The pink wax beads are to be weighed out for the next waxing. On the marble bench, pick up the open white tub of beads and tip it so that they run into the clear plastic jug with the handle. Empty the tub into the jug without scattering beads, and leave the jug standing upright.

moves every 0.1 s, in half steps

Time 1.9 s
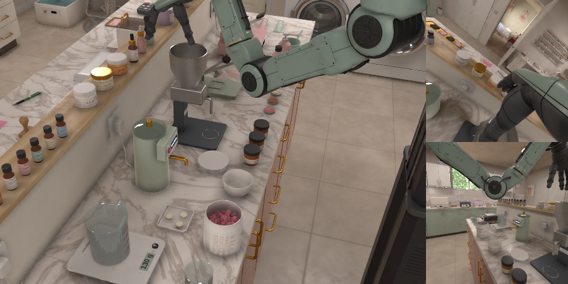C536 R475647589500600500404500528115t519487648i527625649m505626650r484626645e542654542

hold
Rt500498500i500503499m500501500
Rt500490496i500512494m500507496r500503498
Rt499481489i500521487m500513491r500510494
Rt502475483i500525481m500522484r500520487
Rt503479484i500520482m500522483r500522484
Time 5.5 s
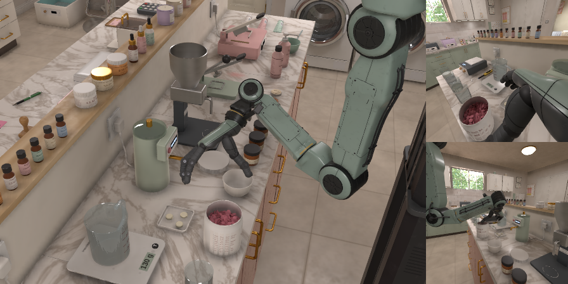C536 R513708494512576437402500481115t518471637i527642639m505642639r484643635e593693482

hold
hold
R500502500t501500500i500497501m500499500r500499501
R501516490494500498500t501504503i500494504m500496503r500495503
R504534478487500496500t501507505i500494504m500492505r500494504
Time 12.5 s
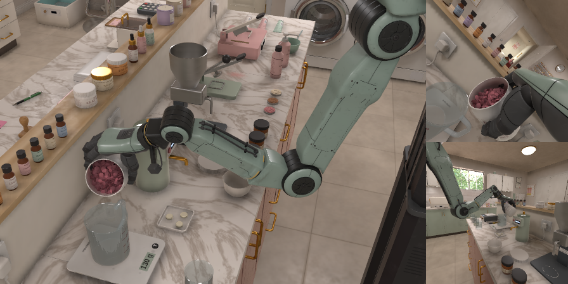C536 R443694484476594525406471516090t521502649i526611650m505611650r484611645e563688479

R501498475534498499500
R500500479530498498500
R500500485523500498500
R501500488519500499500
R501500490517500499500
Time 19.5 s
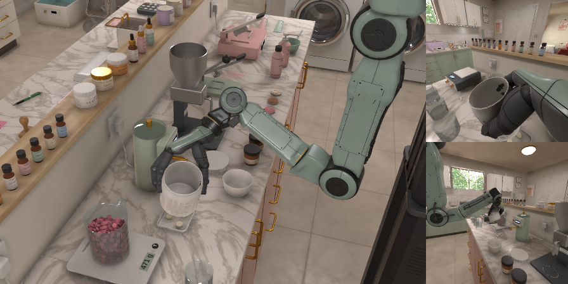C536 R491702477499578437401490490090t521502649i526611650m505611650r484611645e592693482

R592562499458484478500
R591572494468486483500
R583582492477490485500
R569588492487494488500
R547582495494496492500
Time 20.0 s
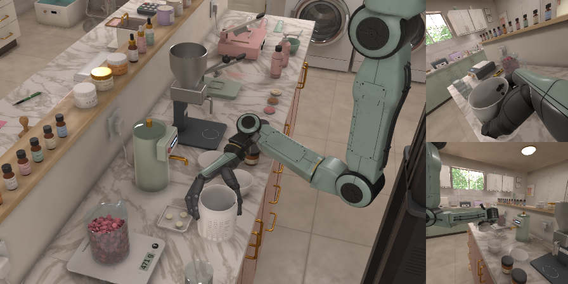C536 R514722475513560421402499483090t521502649i526611650m505611650r484611645e602692475

R528570497
R513554499
R506536500
R502518501
hold
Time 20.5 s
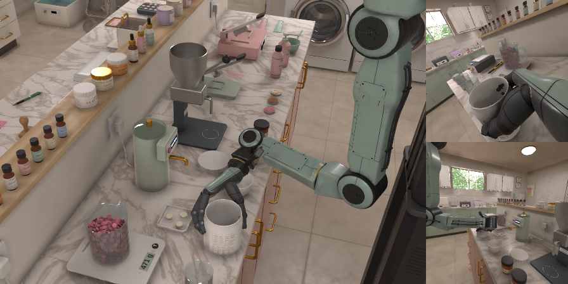C536 R517732475515560421402500482090t521502649i526611650m505611650r484611645e603692474

hold
hold
R501502498t500523500i500487501m500492500r500497500
R501504498t500499500i500499500m500499500r500499500
Ri500501500m500501500r500501500
R500502500
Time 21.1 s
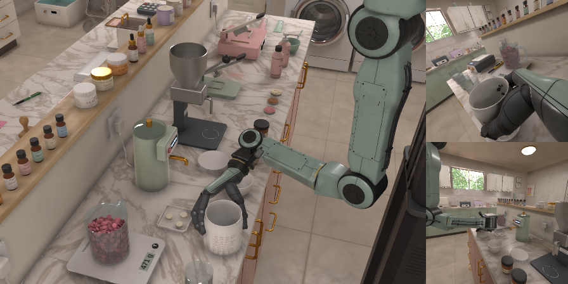C536 R517732475515560421402500482094t521499649i527612650m505612650r484611645e603692474

Rt500501500i500501500m500501500r500502500
Rt500501500i500501500m500501500r500502500
Rt500496500i500505500m500505500r500505500
R499498502t499491500i500509500m500509500r500508500
R499486512t499488499i501513498m500511500r500510500
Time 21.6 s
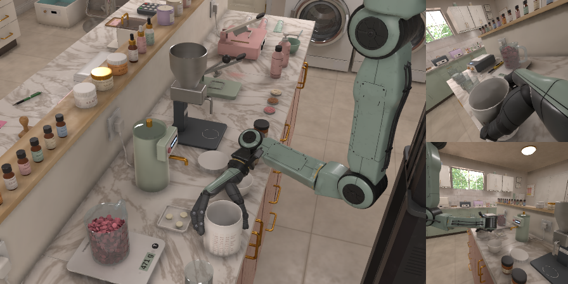C536 R517733475515560421402500482104t521495649i527619650m505617650r484617646e603692474

R497470524t499489498i501511497m500510499r500511499
R495454534504500501500t499491496i501510495m500510497r500511497
R491442541510500503500t499491496i500511494m500509496r500510496
R489428545518498503500i500508496
R491418545526498503500t500497498
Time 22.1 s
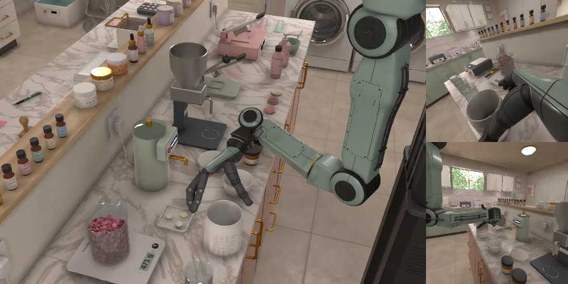C536 R515719485513566426402500482115t519479644i527632646m505633646r483633642e598692477

R494420538530500504500i500504497
R493426531527500506500
R495438524520498503500t502500500
R498454516512498501500t500501500
R498476508506500502500
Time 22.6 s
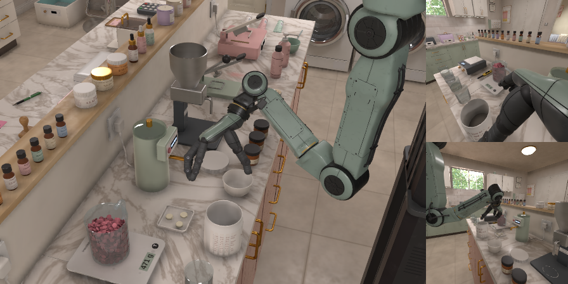C536 R513701494511582443402500482115t521479643i527631647m505633646r483634642e593693482

hold
R500498500
hold
hold
hold
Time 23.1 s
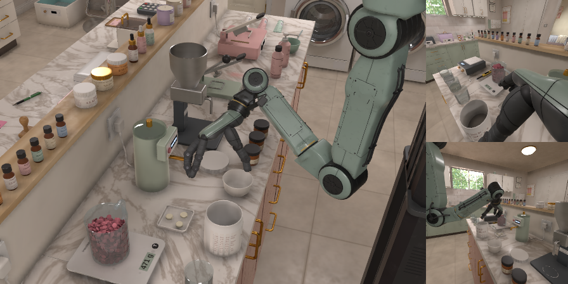C536 R513700494510582443402500482115t520480643i527631647m505633646r483634641e593693483

hold
hold
hold
hold
hold
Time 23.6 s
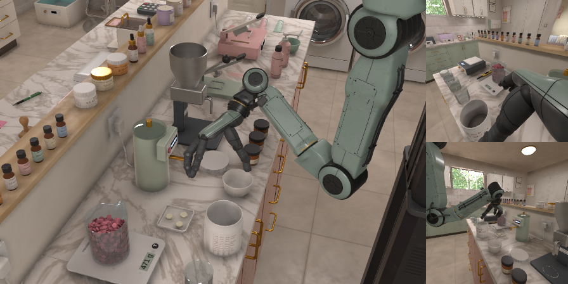C536 R513700494510582443402500482115t520480643i527631647m505633646r483634641e593693483

done
